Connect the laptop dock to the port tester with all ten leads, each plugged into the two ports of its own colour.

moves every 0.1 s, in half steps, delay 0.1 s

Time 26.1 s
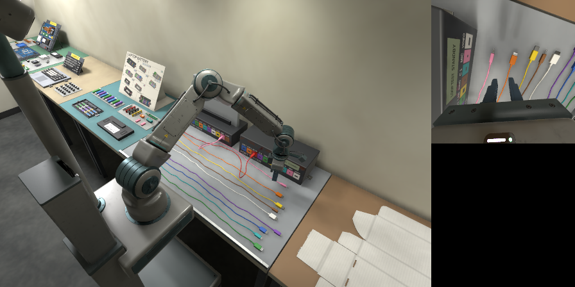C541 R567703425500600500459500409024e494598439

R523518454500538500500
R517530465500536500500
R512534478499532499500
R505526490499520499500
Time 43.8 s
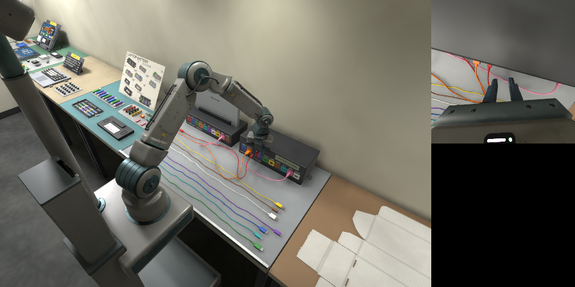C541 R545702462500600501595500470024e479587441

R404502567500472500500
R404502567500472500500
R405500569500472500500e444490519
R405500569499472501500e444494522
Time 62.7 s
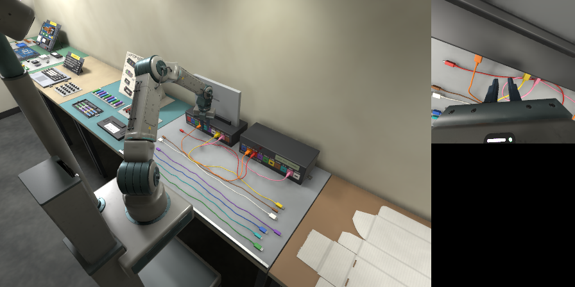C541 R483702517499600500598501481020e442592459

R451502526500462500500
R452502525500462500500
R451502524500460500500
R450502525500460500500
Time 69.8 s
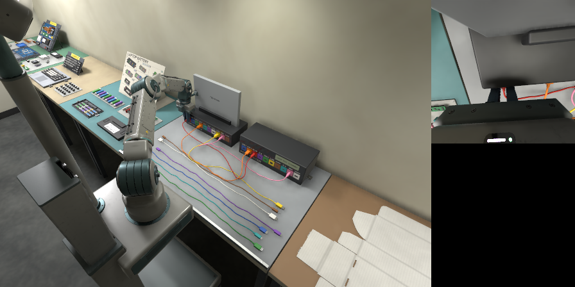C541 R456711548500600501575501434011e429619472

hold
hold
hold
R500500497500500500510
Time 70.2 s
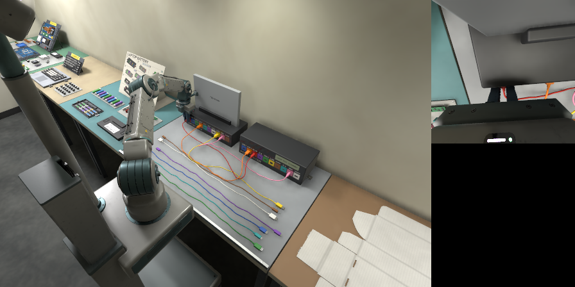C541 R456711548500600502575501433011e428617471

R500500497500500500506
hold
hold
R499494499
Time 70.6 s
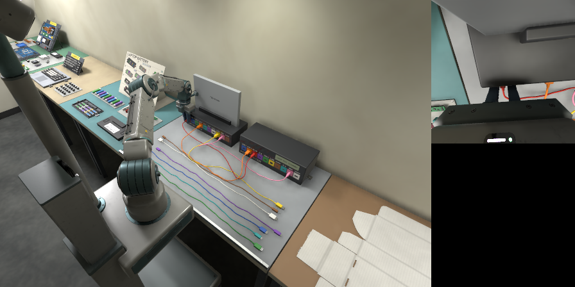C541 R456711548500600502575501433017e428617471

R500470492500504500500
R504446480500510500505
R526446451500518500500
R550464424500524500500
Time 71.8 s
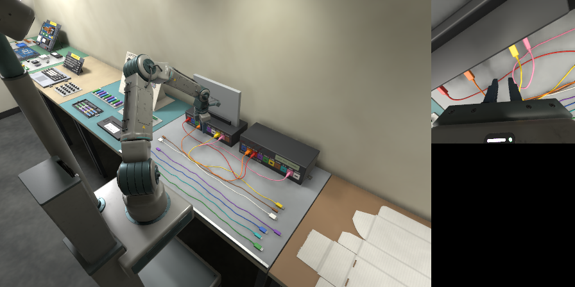C541 R487702506501600502538501407022e435590457

R573502408500526500500e536478483
R571502406500526500500e535482484
R570500408500528500500
R573500408499528501500
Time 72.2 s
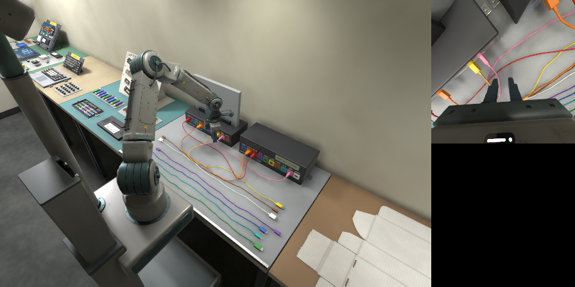C541 R502702487501600502519502402022e443586454

R573500408499528501500
R573500408499528499500
R571502406499528499500
R573502408500526500500e551502488
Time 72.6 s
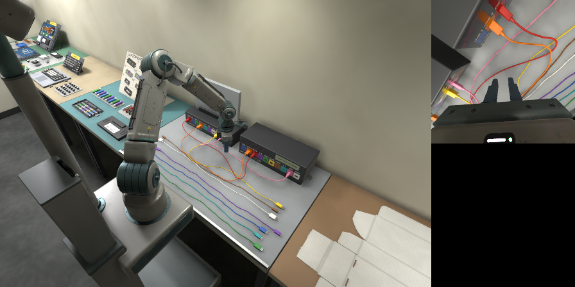C541 R517702469501600501500501400022e454584450

R573502408499526501500e554506488
R571500409499528501500e557506485
R570500408500528500500e560506482
R571502406500528500500
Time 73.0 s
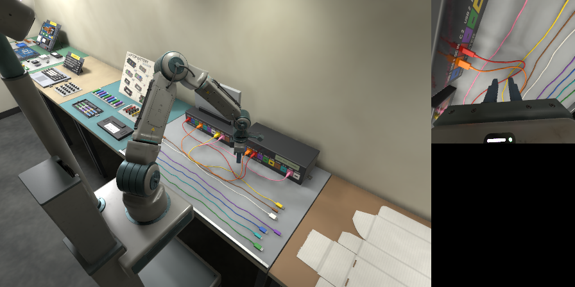C541 R531703450501600501481501402022e466585447

R571502406500528500500
R573500408500528500500
R571500409500526500500
R571502409499526501500e566526480
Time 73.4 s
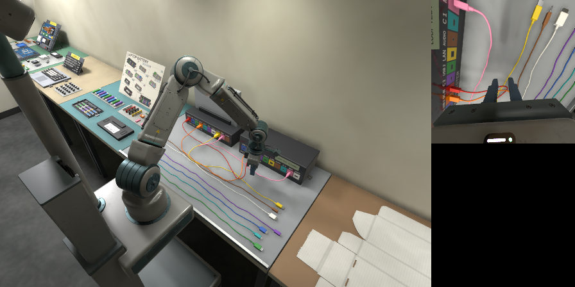C541 R546703431500600501462501408022e480588442

R571502409497528500500e565530478
R573502408499528499500e566532474
R570508408500528500500
R567516413500526500500
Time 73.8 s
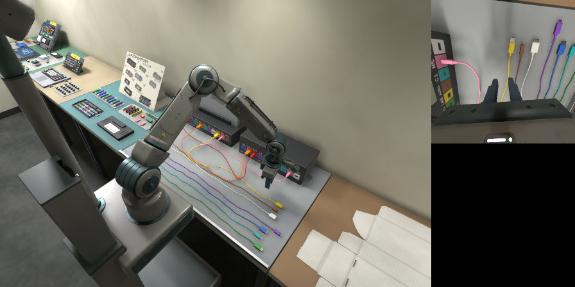C541 R561704413500600500445500417022e494595437

R548532437500522500500
R528540463500516500500
R512528486
R504512496499504499500
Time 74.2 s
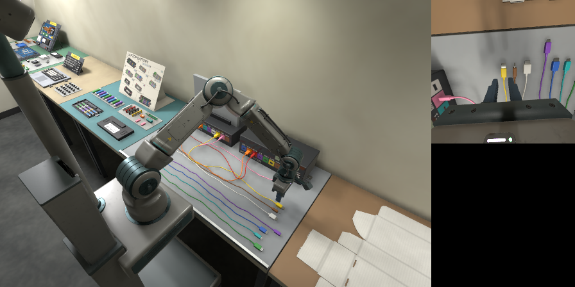C541 R568710403499600500435500424022e503601433

hold
hold
hold
hold
R499516499500502500500
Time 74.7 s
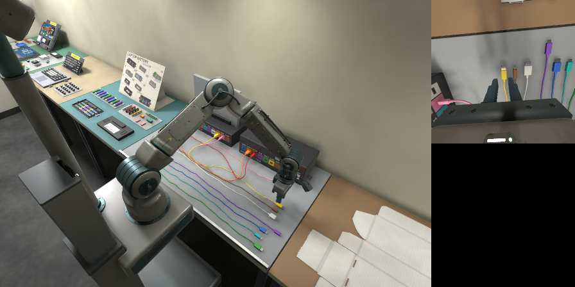C541 R568710403500600500434500424022e503602433

R499534496500506500500
R499548496
R499548499
R500538500e514526503
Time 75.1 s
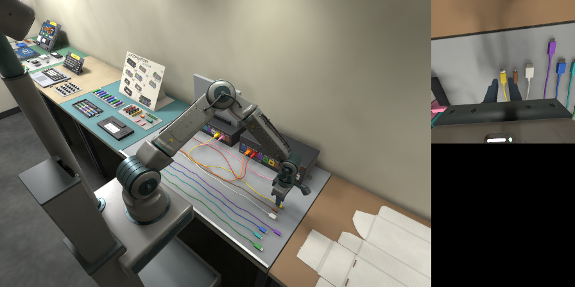C541 R568717403500600500433500426022e506606433

R500522500e507518505
R500510500
hold
hold
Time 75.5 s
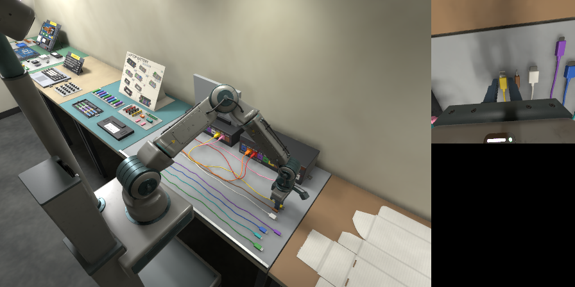C541 R568721403500600500432500426022e507608433

R500502500500500500478
hold
hold
hold
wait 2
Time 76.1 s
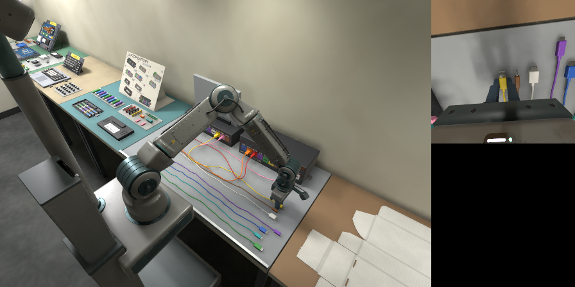C541 R568721403500600500432500426014e507608433

R500498500
R500482500500496500500
R500462503500488500500
R498450504500476500500
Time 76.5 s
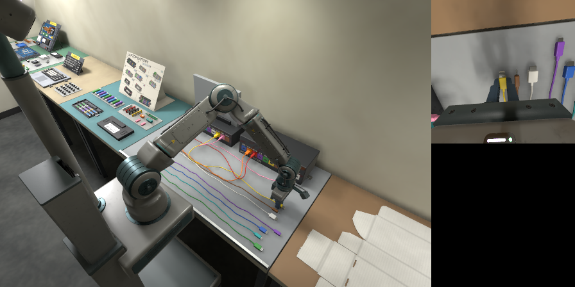C541 R568718403500600500435500424014e505606433

R498450507500468500500
R498454513500464500500
R496458520501462501500
R493464528500460503500
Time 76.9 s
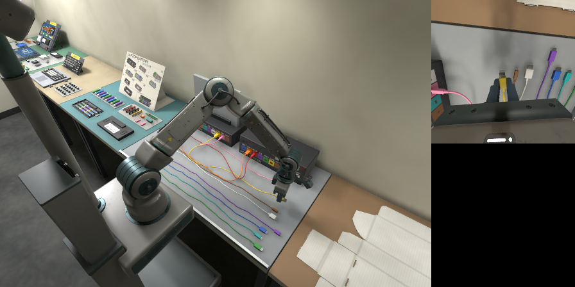C541 R568708405501600500455501410014e501598431

R493470537499460501500
R493478542500462500500e477484513
R491486544500462500500
R491492546500462500500
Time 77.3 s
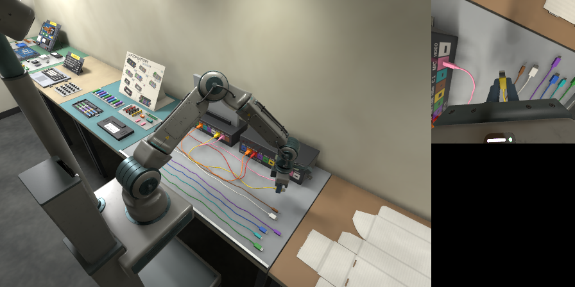C541 R566703413500600500482500402014e497595433

R490494548500462500500
R490496548500462500500
R491498546500462500500
R491500546501462501500
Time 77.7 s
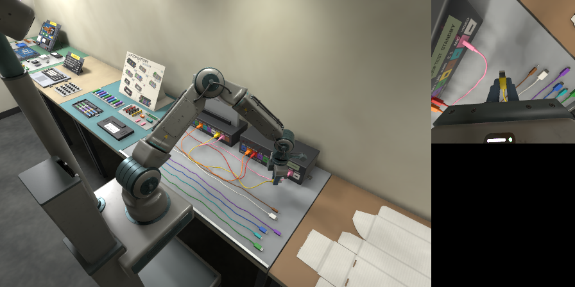C541 R564703423500600500509500400014e494593435

R490500548501462501500
R490500548500462500500
R491500546500462500500
R491502546500462500500
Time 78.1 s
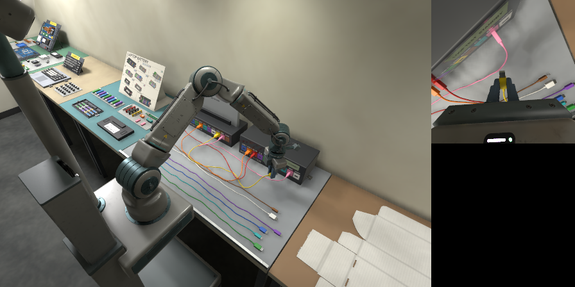C541 R562703433500600500535500406014e492592436

R491506546500462500500e491504511
R493510548500460500500e494508514
R494512546500460500500e498510513
R498520542501462501500e505512509
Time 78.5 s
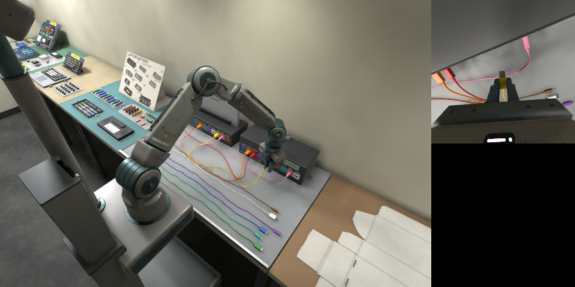C541 R560704442500600500560500420014e491593438

R501526537501464501500e510518507
R505532528501472499500
R506532521501480499500
R508522514
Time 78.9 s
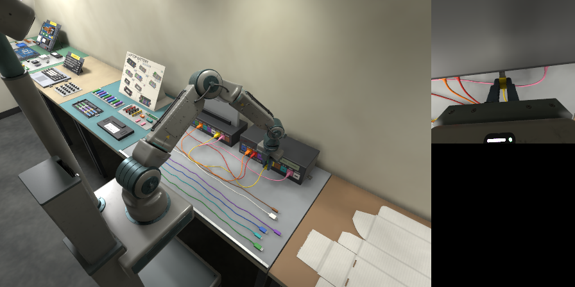C541 R561710448500600500575500434014e493597440

R507508510
R504500504500500500500
hold
R500500500
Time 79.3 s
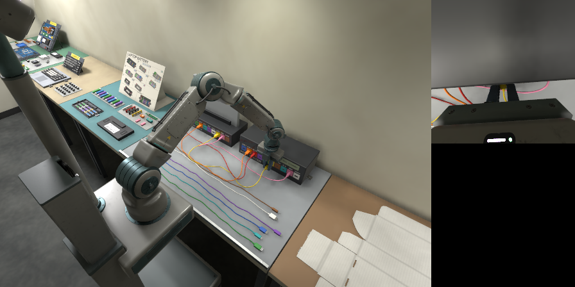C541 R562711450500600500576500435014e494598440

hold
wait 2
R504500504
R508500509
R511500512
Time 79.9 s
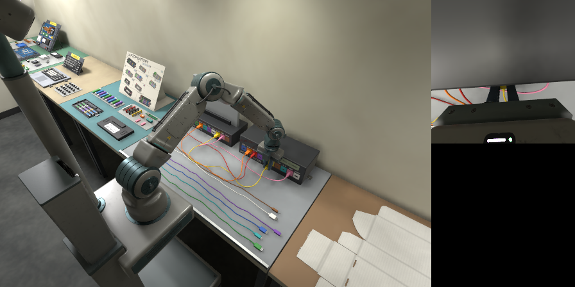C541 R563711451500600500576500435014e494599441

R512498513
R519498521
R526500528
R524498526
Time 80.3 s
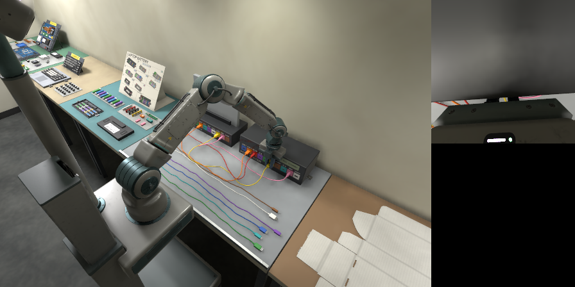C541 R565711454499600499576500435014e496603442

hold
R507498507503500497500
R499500499
R497500497
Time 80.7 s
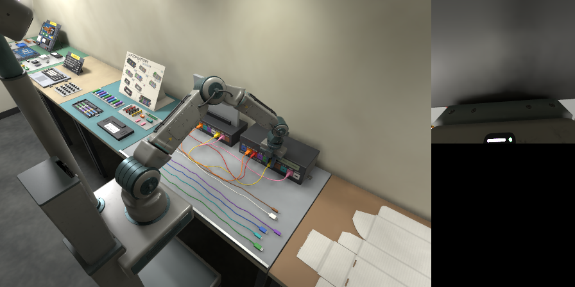C541 R566711454499600500576501435014e496602441

R497498497
hold
hold
R499498499500500500510
R499498499500500500506
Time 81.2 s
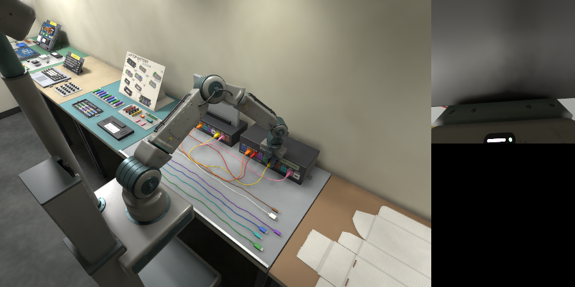C541 R566711454500600500576500435014e496602441

hold
hold
R497488497500502500500
R495468494500508500500
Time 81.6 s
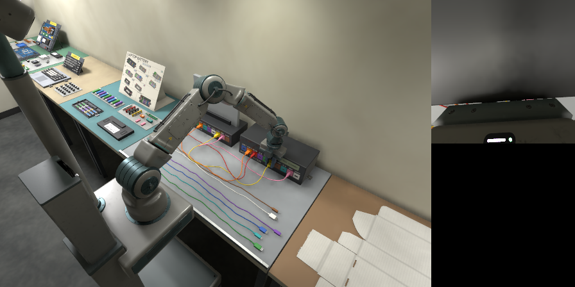C541 R566711454500600500576500435020e495601441

R494456484500518500497
R494458473500528500500
R496470460500536500500
R496482452500540500500e490486495
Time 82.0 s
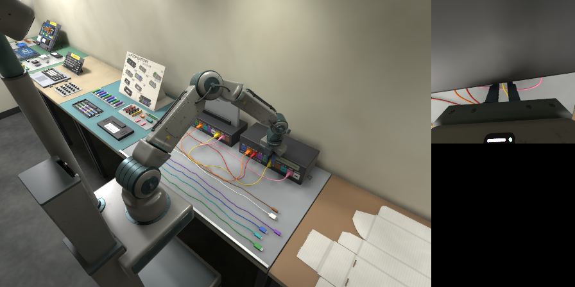C541 R564703450500600500565500424017e492595439

R496492446500540500500
R498498448500540500500
R499500446500540500500
R499502443499540501500
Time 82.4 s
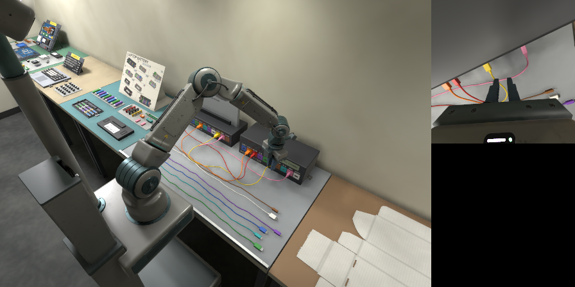C541 R564702439500600501541501409017e492594438

R498502445499538501500
R499502446500538500500
R498502448500540500500
R499502446500540500500
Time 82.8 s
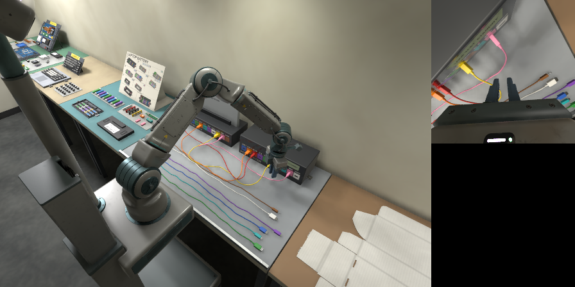C541 R564702428500600501515501401017e493593435

R498502445499538499500
R498502445499538499500
R496502446500540500500e509504497
R498502448500540500500
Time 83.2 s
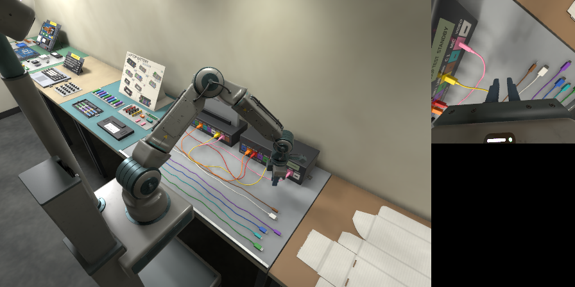C541 R563703417500600500487500401017e495593433

R499504446499540501500
R499506446500540500500
R498510448500540500500
R498516450500538500500
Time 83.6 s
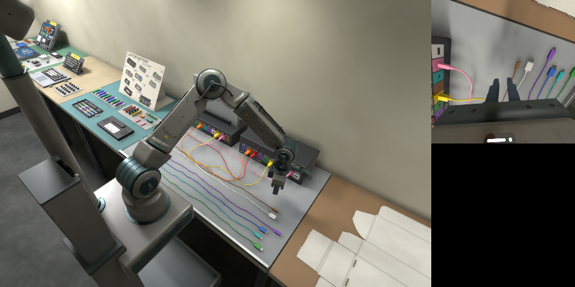C541 R563704406500600501459501409017e498594432

R499524457499538501500
R500532470499536499500
R499530482499526499500
R499516493500512500500
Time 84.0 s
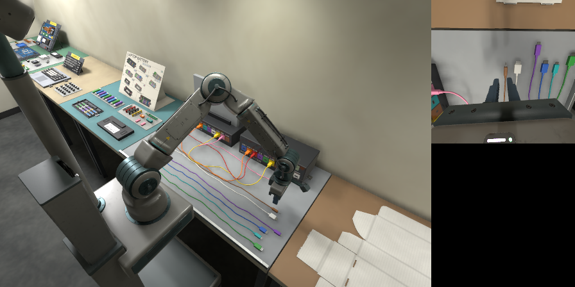C541 R563709398500600500437500422017e502598431

R500504500500504500500
R500500500
hold
R499510499
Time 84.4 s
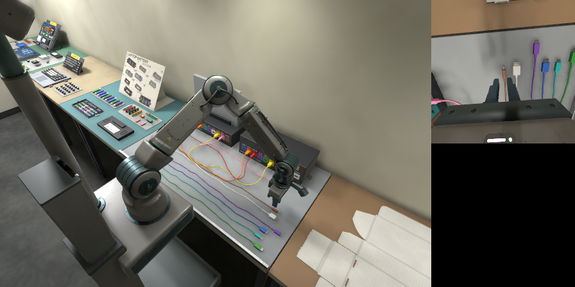C541 R563710398500600500435500424017e502598431

R499526499500504500500
R500542497
R500550497e520532504
R500544497
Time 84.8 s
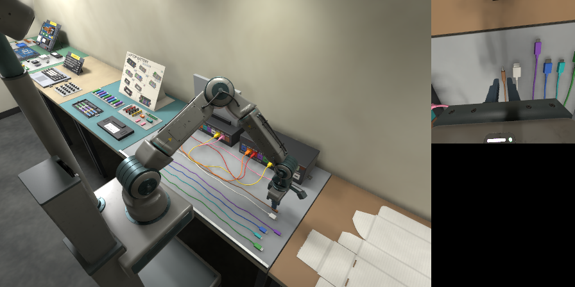C541 R563716398500600500433500426017e505602431

R500530500
R500514500
hold
hold
